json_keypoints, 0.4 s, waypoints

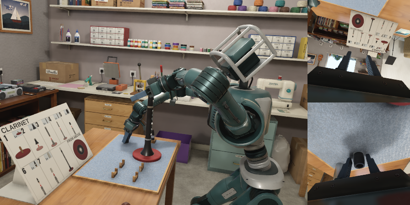R 607 -113 36, 36 -4 -93, 9 100 -1, 42. L 470 188 357, 88 1 -48, 0 100 1, 45. Base. Camera 166 1173 586, 22 -95 -23, -97 -24 6
{"right": {"points": [563.6, -108.0, 147.9, 604.3, -144.0, 36.4, 609.9, -81.8, 35.9]}, "left": {"points": [364.5, 186.8, 415.4, 469.4, 220.0, 357.6, 469.7, 155.4, 357.1]}, "base": [0.0, 0.0, 0.000]}

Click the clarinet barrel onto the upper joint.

{"right": {"points": [563.4, -107.8, 147.9, 606.0, -122.7, 36.3, 607.8, -102.8, 36.1]}, "left": {"points": [364.6, 186.8, 415.3, 469.5, 220.0, 357.6, 469.7, 155.4, 357.1]}}
